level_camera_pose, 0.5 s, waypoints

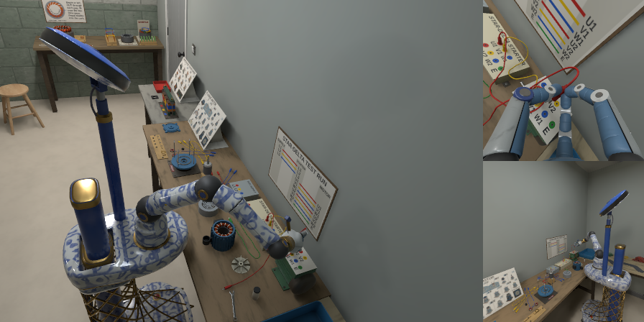R 368 1021 887, 53 50 68, 81 -8 -58, 4, tips 0 -11 144, 6 8 143, -5 8 142. Base. Camera 1302, 7 59 80, 99 -11 0
R592755472553550568581492442004t500500500i500500500m500500500 B500500500

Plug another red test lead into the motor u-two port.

R602771478562520576578480441011t500520488i480484483m519484483
